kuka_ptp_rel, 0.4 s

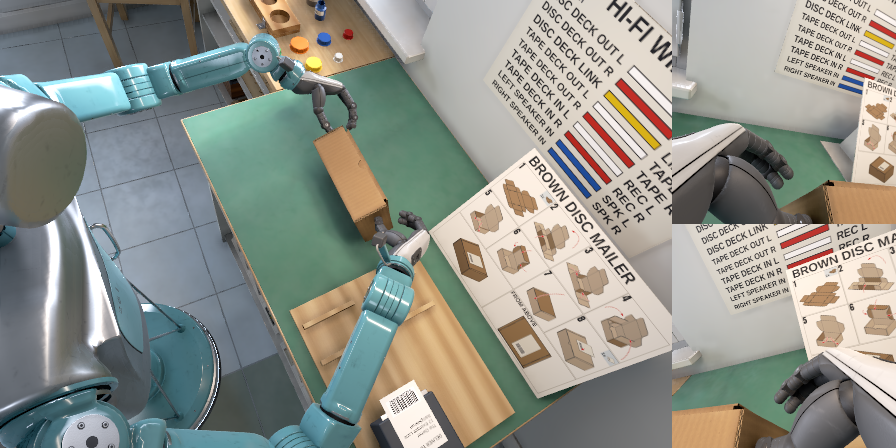R joints 59 31 -43 91 53 -46 74, 661 -79 924, 13 85 -51, 97 -21 -9, 38, tips 15 20 124, 21 74 126, 4 74 125. L joints 57 32 -28 78 76 -53 40, 674 167 924, 4 -86 -51, -99 -9 8, 39, tips 15 -20 125, 21 -74 125, 4 -74 125. Torso joints 220. Base. Camera 287 -311 1660, 32 33 -89, 87 -46 14

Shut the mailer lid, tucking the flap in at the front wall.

R: PTP_REL {A1 0.31, A2 -0.15, A3 -0.22, A4 -0.47, A5 0.51, A6 0.01, A7 -0.66}
R: GRIP(43.3)
R: SET_thumb({thumb_x 0.2, thumb_y -1.1, thumb_z 0.7})
L: PTP_REL {A1 -0.35, A2 0.22, A3 0.13, A4 0.49, A5 -0.21, A6 0.20, A7 0.51}
L: GRIP(42.4)
